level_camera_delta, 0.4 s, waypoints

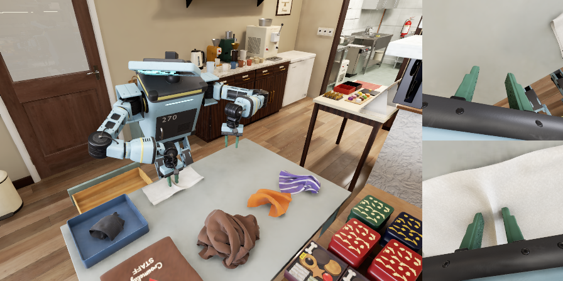R -200 835 952, 0 100 1, -78 1 -63, 31. L 115 680 1087, 0 100 1, -99 0 17, 44. Base. Camera 1649, 0 51 86, 100 0 0

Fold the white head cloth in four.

R500502500501500500490 L500500500 B500500500
